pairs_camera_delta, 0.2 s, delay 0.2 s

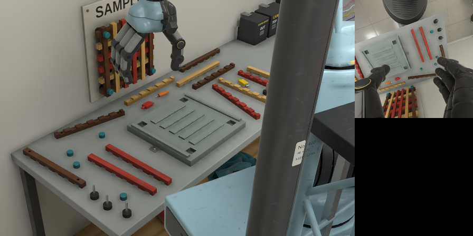R -69 -126 1170, -9 84 53, -88 18 -43, 117, tips 0 -74 176, 30 66 178, 0 66 178, -30 66 178. Camera 1676, 2 -83 -56

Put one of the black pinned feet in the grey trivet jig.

position x=-67 y=+78 z=-52 rotation rx=-1.8 ry=-1.6 rz=+2.3 grip=-29 thumb thumb_x=+0 thumb_y=+13 thumb_z=-1 index index_x=+0 index_y=-18 index_z=+0 middle middle_x=+0 middle_y=-18 middle_z=+0 ring ring_x=+0 ring_y=-18 ring_z=+0
